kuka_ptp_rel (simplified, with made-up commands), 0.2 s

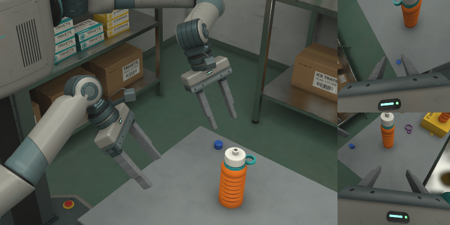R joints 60 16 -64 122 -139 99 53, 576 55 121, 48 31 -82, 52 -85 -2, 92. L joints 80 61 -80 126 -117 89 42, 583 338 123, 39 10 -92, -32 -92 -23, 55. Torso joints 716. Camera 1194 -548 908, -55 60 -58, 74 68 0

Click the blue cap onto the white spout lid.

L: PTP_REL {A1 -5.07, A2 2.16, A3 0.99, A4 2.39, A5 -5.79, A6 -1.99, A7 16.49}
